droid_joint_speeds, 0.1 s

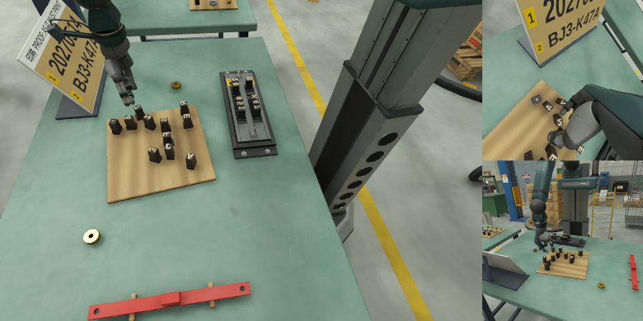R joints 4 74 71 39 86, 629 -5 110, -6 61 -79, -4 -80 -60, 23, tips 15 20 124, 15 73 125, 6 43 74. Torso joints 930. Base. Camera 508 550 555, -18 -57 -80, -97 25 4

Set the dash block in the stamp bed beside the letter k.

[-0.01, 0.47, -1.09, 0.81, 0.63, 0.76, 0.000, 0.000, 0.000, 0.000, 0.000, 0.000, 0.000, 0.000, 0.000, 0.000, 0.000, 0.000, 0.00]
